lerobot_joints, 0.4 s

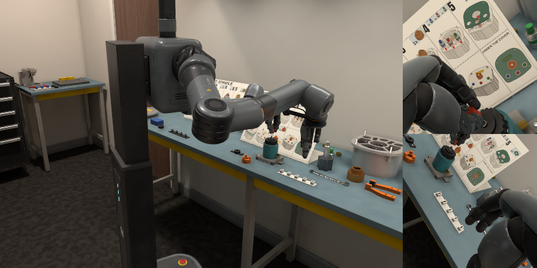R joints -35 65 29 130 91 -64 -31, 392 -386 1038, 0 0 -100, 72 70 1, 71, tips 17 3 124, 27 90 125, 6 90 124, -13 40 66. L joints 30 12 -57 99 -10 -93 78, 543 -29 975, 11 0 -99, -96 -25 -11, 6, tips 18 -35 123, 24 -56 124, 6 -58 124, -14 -43 56. Torso joints 766. Base. Camera -371 -1119 1443, 42 84 -34, 90 -44 1
{"right_j1.pos": -34.8, "right_j2.pos": 65.2, "right_j3.pos": 28.5, "right_j4.pos": 130.1, "right_j5.pos": 90.6, "right_j6.pos": -63.9, "right_j7.pos": -31.0, "right_grip.pos": 74, "right_thumb_x.pos": 16.7, "right_thumb_y.pos": 3.1, "right_thumb_z.pos": 123.6, "right_index_x.pos": 27.5, "right_index_y.pos": 89.9, "right_index_z.pos": 124.9, "right_middle_x.pos": 5.6, "right_middle_y.pos": 90.5, "right_middle_z.pos": 124.4, "right_ring_x.pos": -13.1, "right_ring_y.pos": 40.3, "right_ring_z.pos": 66.3, "left_j1.pos": 30.3, "left_j2.pos": 12.5, "left_j3.pos": -56.6, "left_j4.pos": 99.0, "left_j5.pos": -10.2, "left_j6.pos": -92.9, "left_j7.pos": 77.9, "left_grip.pos": 6, "left_thumb_x.pos": 17.8, "left_thumb_y.pos": -34.6, "left_thumb_z.pos": 123.0, "left_index_x.pos": 24.3, "left_index_y.pos": -56.3, "left_index_z.pos": 124.4, "left_middle_x.pos": 5.6, "left_middle_y.pos": -58.1, "left_middle_z.pos": 124.2, "left_ring_x.pos": -13.6, "left_ring_y.pos": -43.2, "left_ring_z.pos": 56.3, "t1.pos": 765.8, "forward.pos": 0.0, "left.pos": 0.0, "turn_left.pos": 0.0}

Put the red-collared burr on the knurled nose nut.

{"right_j1.pos": -34.7, "right_j2.pos": 65.2, "right_j3.pos": 28.5, "right_j4.pos": 130.1, "right_j5.pos": 90.6, "right_j6.pos": -63.9, "right_j7.pos": -31.0, "right_grip.pos": 74, "right_thumb_x.pos": 16.6, "right_thumb_y.pos": 2.6, "right_thumb_z.pos": 123.6, "right_index_x.pos": 27.4, "right_index_y.pos": 89.8, "right_index_z.pos": 124.9, "right_middle_x.pos": 5.6, "right_middle_y.pos": 90.3, "right_middle_z.pos": 124.4, "right_ring_x.pos": -13.2, "right_ring_y.pos": 40.3, "right_ring_z.pos": 66.2, "left_j1.pos": 30.5, "left_j2.pos": 12.2, "left_j3.pos": -56.8, "left_j4.pos": 97.7, "left_j5.pos": -9.9, "left_j6.pos": -92.8, "left_j7.pos": 77.6, "left_grip.pos": 0, "left_thumb_x.pos": 21.7, "left_thumb_y.pos": -69.6, "left_thumb_z.pos": 105.3, "left_index_x.pos": 22.5, "left_index_y.pos": -39.3, "left_index_z.pos": 116.8, "left_middle_x.pos": 5.6, "left_middle_y.pos": -39.0, "left_middle_z.pos": 113.0, "left_ring_x.pos": -13.5, "left_ring_y.pos": -43.3, "left_ring_z.pos": 56.3, "t1.pos": 765.8, "forward.pos": 0.0, "left.pos": 0.0, "turn_left.pos": 0.0}
